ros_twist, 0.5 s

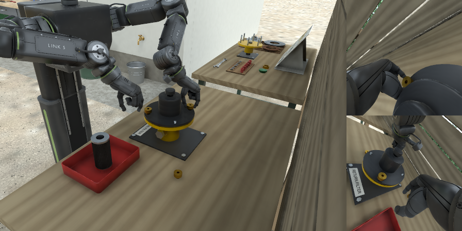R 451 -144 181, 0 0 -100, 86 51 0, 21, tips 12 15 104, 12 63 105, 5 36 62, -8 34 55, -18 33 50. L 564 65 134, 0 1 -100, -87 -50 -1, 10, tips 13 -23 104, 14 -56 105, 6 -37 56, -8 -34 51, -17 -33 45. Base. Camera 906 -682 572, -42 75 -51, 86 51 4

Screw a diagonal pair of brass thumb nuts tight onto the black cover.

right_twist: {linear: {x: 0.000, y: 0.000, z: 0.000}, angular: {x: 0.00, y: 0.00, z: 0.00}}
right_gripper: {position: 0.022}
right_thumb: {thumb_x: 0.000, thumb_y: 0.000, thumb_z: 0.000}
right_index: {index_x: 0.000, index_y: 0.000, index_z: 0.000}
right_middle: {middle_x: 0.000, middle_y: 0.000, middle_z: 0.000}
right_ring: {ring_x: 0.000, ring_y: 0.000, ring_z: 0.000}
right_little: {little_x: 0.002, little_y: -0.002, little_z: 0.001}
left_twist: {linear: {x: 0.001, y: 0.001, z: 0.000}, angular: {x: 0.00, y: 0.00, z: -0.34}}
left_gripper: {position: 0.000}
left_thumb: {thumb_x: 0.000, thumb_y: 0.000, thumb_z: 0.000}
left_index: {index_x: 0.000, index_y: 0.000, index_z: 0.000}
left_middle: {middle_x: 0.000, middle_y: -0.002, middle_z: -0.006}
left_ring: {ring_x: -0.002, ring_y: -0.002, ring_z: -0.005}
left_little: {little_x: -0.001, little_y: -0.002, little_z: -0.005}
cmd_vel: {linear: {x: 0.000, y: 0.000}, angular: {z: 0.000}}
